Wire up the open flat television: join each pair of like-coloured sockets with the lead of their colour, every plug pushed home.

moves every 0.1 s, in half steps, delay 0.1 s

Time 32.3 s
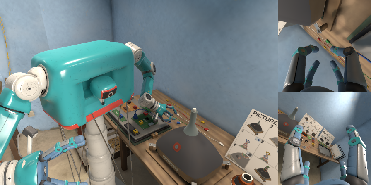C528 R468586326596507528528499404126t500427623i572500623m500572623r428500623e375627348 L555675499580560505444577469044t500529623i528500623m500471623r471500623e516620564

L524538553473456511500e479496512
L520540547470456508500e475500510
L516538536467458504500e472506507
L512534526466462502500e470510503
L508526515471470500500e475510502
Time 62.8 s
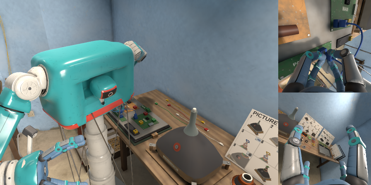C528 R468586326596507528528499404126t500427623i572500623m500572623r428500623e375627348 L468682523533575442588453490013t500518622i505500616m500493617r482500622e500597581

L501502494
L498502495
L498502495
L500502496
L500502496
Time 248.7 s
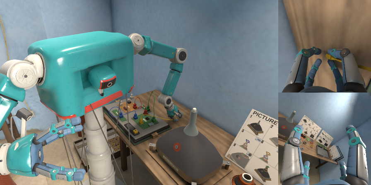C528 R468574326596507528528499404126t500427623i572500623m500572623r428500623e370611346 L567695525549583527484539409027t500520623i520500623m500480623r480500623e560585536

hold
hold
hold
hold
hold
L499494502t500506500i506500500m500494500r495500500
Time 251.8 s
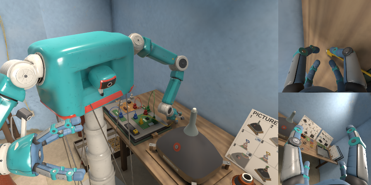C528 R468574326596507528528499404126t500427623i572500623m500572623r428500623e370611346 L565694523546569556524552418039t500526623i526500623m500474623r475500623e560596525

L505512504
L499502502
hold
Lt500502501r498500501
hold
L496500503t500502502
L496502505t500503502
hold
Lr497500501
Lt500504501
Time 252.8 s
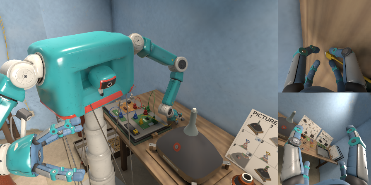C528 R468574325596507528528499404126t500427623i572500623m500572623r428500623e370611346 L565695523547568556524551418037t500524623i526500623m500474623r475500623e559597525

Lt500505501
Lt500498501i496500500m500504500r502500501
L497504507t500489500i488500500m500512500r511500500
Lm500512500r511500500
L497504505t500492500i488500500m500512500r511500500
L499504502t500501500i494500500m500506500r499500500
L499506502t500498499i498500499m500502499r503500499
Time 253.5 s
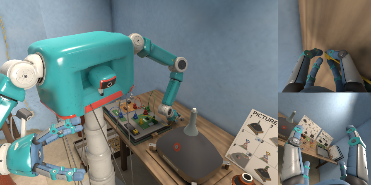C528 R468574325596507528528499404126t500427623i572500623m500572623r428500623e370611346 L565696524546568556524552418016t500516624i513500624m500487624r483500624e559597525

Lt500484491i482500488m500518488r522500487
L499506502t500473482i468500472m500533472r537500472
Lt500466472i463500460m500537459r544500456
Li468500466m500532466
Lt500468473i468500467m500530468r543500458
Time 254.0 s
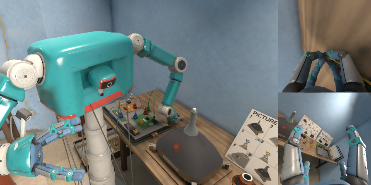C528 R468574325596507528528499404126t500427623i572500623m500572623r428500623e370611347 L564696524546568557524552418004t500514622i505500618m500497617r485500622e559597525

Lt500468474
hold
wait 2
L500476500497502501500
L500450496492504503500
L500438482477510507500t500472479i470500471m500528472r542500460
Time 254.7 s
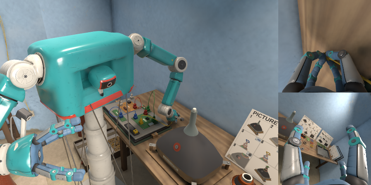C528 R468574326596507528528499404126t500427623i572500623m500572623r428500623e370611346 L565693524546570555522551417000t500511621i505500618m500497617r483500624e561593528

L495444464459516512500t500481487i475500479m500523480r540500467
L492452456454520514500t500483489i477500482m500521483r538499470
L492458456453522516500t500481487i475500479m500523480r540499466
L487464456453524516500t500478484i472500474m500526475r544499458
L482470458454524514500t499476481i469500469m500529470r546499452
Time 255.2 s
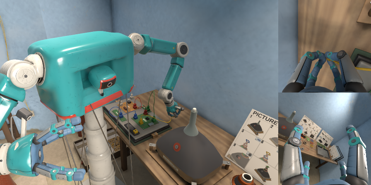C528 R468574326596507528528499404126t500427623i572500623m500572623r428500623e370611346 L563680512542589516502517401000t500510620i506500618m500497617r482500624e561573542

L478476461456526515500t499475480i468500467m500530468r547499450
L476478462456528515500t499475480r546499452
L471482462459532516500t499475481r546498452
L467486462460534519500t499479486i472500475m500526476r543498461
L464486459466536521500t499484490i477500481m500521482r539497468
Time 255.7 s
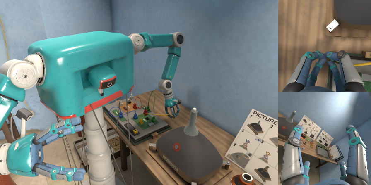C528 R468574326596507528528499404126t500427623i572500623m500572623r428500623e370611346 L556675500526591469476475406000t500510620i505500618m500497617r482500624e555564552

L460488459471540524500t499481487i474500476m500525477r542497462
L458490458476542524500t499484490i477500481m500521482r541497465
L454492461482544525500t499484490r541496465
L452492462485546526500t499484490r541496464
L449492463488546525500t499484490r541496464
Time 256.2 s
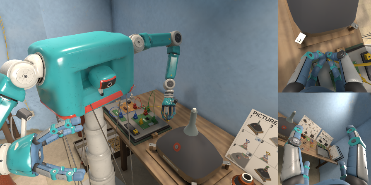C528 R468574326596507528528499404126t500427623i572500623m500572623r428500623e370611346 L543672489489583445453447429000t500510621i506500618m500497617r482500624e554566553

L445496467493546523500t498484490r541496464
L440498472498550523500t498485491r541495464
L440498476503550521500t498485491r541495463
L439500478509550518500t498485491r541495463
L440500481513550515500t500482488i479500484m500519485r536500474
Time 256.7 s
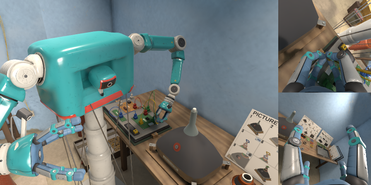C528 R468574326596507528528499404126t500427623i572500623m500572623r428500623e370611346 L527672481448575459440434456000t500510621i506500618m500497617r482500624e562572540

L440500483516550512500t500488492i486500491m500512492r528500482
L440500483519550507500t500486491i484500489m500514490r531500480
L441500484522550501500t500484489i480500485m500518486r536500475
L445502485521548497500t500481486i476500480m500522481r540500469
L447502486520548494500
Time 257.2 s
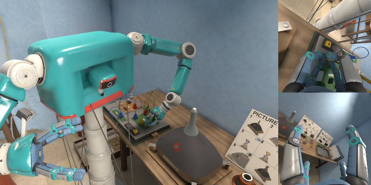C528 R468574326596507528528499404126t500427623i572500623m500572623r428500623e370611346 L510673477433574501428435476000t500509621i506500619m500496618r481500625e570577511

L451502491523548489500
L457504493523546484500
L467508495520546481500
L477510498517544477500
L486508498512534479500
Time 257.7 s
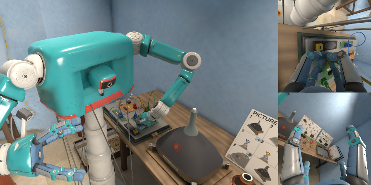C528 R468574325596507528528499404126t500427623i572500623m500572623r428500623e370611346 L500675476454577544414449500000t500509620i506500619m500496618r481500625e564581476

L490506498508522484500e468504432
L496502500503512493500
hold
L499498502500500500500
hold
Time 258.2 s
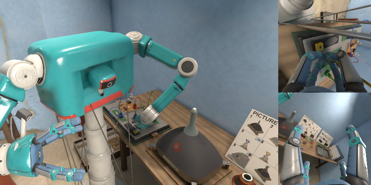C528 R468574326596507528528499404126t500427623i572500623m500572623r428500623e370611347 L499677475468578553410457511000t500509620i506500619m500496618r481500625e560581467

hold
L496498498499510502500
L494498495497520505500
L494496495497524507500
L495496496497524505500
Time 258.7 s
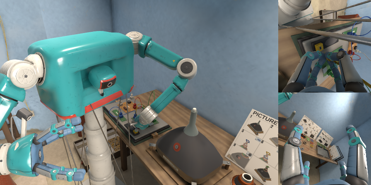C528 R468574325596507528528499404126t500427623i572500623m500572623r428500623e370611346 L498676475473578556414454522000t500509620i506500619m500496618r481500625e558582464

L494498495497522505500
L494498495497520505500
L496498498496514503500
hold
hold
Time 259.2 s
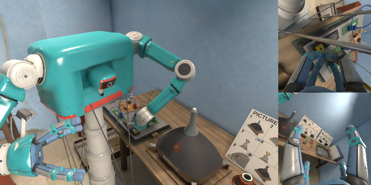C528 R468574325596507528528499404126t500427623i572500623m500572623r428500623e370611347 L497677474478579558420452535000t500509620i506500619m500496618r481500625e556582461

hold
L497498501
L496502500
L495504502t500482487r540499469
L495506502r540499468
L493506501r540499468
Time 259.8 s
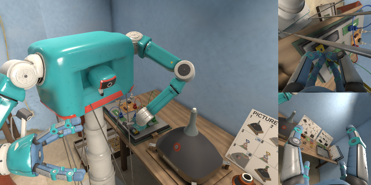C528 R468574326596507528528499404126t500427623i572500623m500572623r428500623e370611347 L496677474478579558420452535000t500509620i506500619m500496618r481500625e555584460

L493506501r540499468
L493506501r540499468
L493506501r540499468
L495506502r540498468
L496506503r540498468
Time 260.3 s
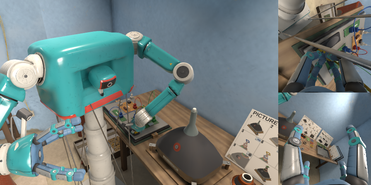C528 R468574326596507528528499404126t500427623i572500623m500572623r428500623e370611346 L495680474478579558420452535000t500509620i506500619m500496618r481500625e554586460

L500504504r540498468
L500502504r540498468
L500502504r540498468
L502504505r540498468
L502504505r540498468
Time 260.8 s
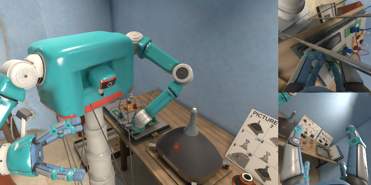C528 R468574325596507528528499404126t500427623i572500623m500572623r428500623e370611346 L495681475478579558420452535000t500509620i506500619m500496618r481500625e554587461

L500502504r540498468
L500502504t499482487r540498468
L501504507t499479485i473500476m500525477r543498463
L497496501t499476481i470500471m500528472r545499457
L498496499t499476481r545498457
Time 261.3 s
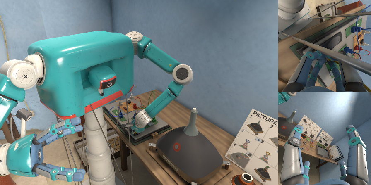C528 R468574325596507528528499404126t500427623i572500623m500572623r428500623e370611347 L495682475478579558420452535000t500509620i506500618m500496618r481500625e554587461

Lt499476481r545498457
Lt499477481r545498457
Lt499477481r545498457
Lt499477481r545498457
L499498502t499481487i476500480m500523481r540498467
L498498504t499482488i477500481m500522482r539498469
L500500504501500503500t499482488r540498469
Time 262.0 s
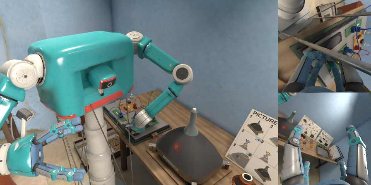C528 R468574325596507528528499404126t500427623i572500623m500572623r428500623e370611347 L495682475478579558420452535000t500509620i506500618m500496618r481500625e554587461

L501500503t499481486i475500478m500524479r541498465
L502500501500500500500t499478483i472500474m500527475r544498460
L500500500t499475480i469500469m500529470r546498454
L498500499t499474478i468500466m500530467r547498451
L496500498t499474478r547498451
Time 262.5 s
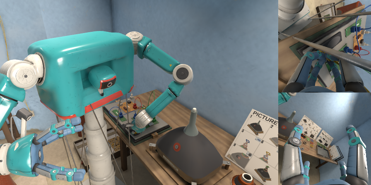C528 R468574325596507528528499404126t500427623i572500623m500572623r428500623e370611347 L495682475478578558420451535000t500509620i505500618m500496618r481500624e554587461

L496500500t499474478r546498452
L497502501t499474478r546498452
L499502502t499474478r546498452
L499502502t499474478r546498452
Lt499474478r546498452
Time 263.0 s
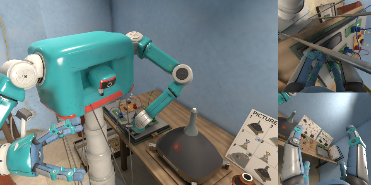C528 R468574325596507528528499404126t500427623i572500623m500572623r428500623e370611347 L495682475478578558420451535000t500509620i505500618m500496617r481500624e554588461

Lt499474478i468500467r546498452
L499502502t499474478r546498452
Lt499474479r546498452
Lt499474479r546498452
L499504502t499474479r546498452
L499508502t499474479r546498452
L498512504t499474478r546498452
L498514504498502499500t499474478m500530468r546498452
L500516504t500473476r546500454
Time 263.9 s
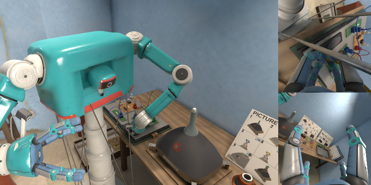C528 R468574325596507528528499404126t500427623i572500623m500572623r428500623e370611347 L495683475478578559420451535000t500509620i505500618m500496617r481500624e553588461

L500520504496502500500
L499522506
L499522506
hold
hold
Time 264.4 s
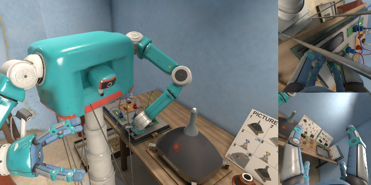C528 R468574325596507528528499404126t500427623i572500623m500572623r428500623e370611347 L495684475479578558421451537000t500509620i505500618m500496617r481500624e553589461

L499512506
L500504504
L500502504
L500502504
hold
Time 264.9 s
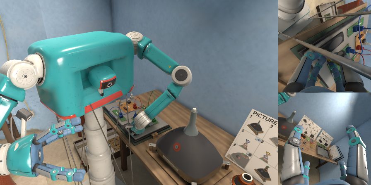C528 R468574325596507528528499404126t500427623i572500623m500572623r428500623e370611346 L495684475479579558421452537000t500509620i505500618m500496617r481500624e553589461

hold
L500502504500496500500t500485490i481500486m500518486r530500482
L502500505500492500500t500499500i499500500m500501500r501500500
L504500506500490500500t500502500i501500500m500499500r499500500
L504502506500490500500t500503500i502500500m500498500r498500500
L504500506500490500500t500503499i502500498m500497499r498500499
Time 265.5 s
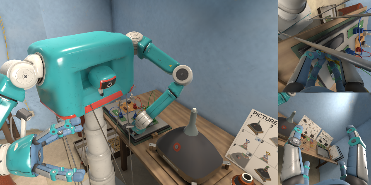C528 R468574325596507528528499404126t500427623i572500623m500572623r428500623e370611346 L495684475475579556419452532005t500512621i509500620m500494619r479500625e554589463

L506498505500490500500t500509501i509500501m500490502r494500499
L505498504500490500500t500513502i512500502m500486503r493500498
L503498504500490500500t500514502i513500503m500486504r497500499
Lt500512502i511500504m500489503
L500498500t500503501
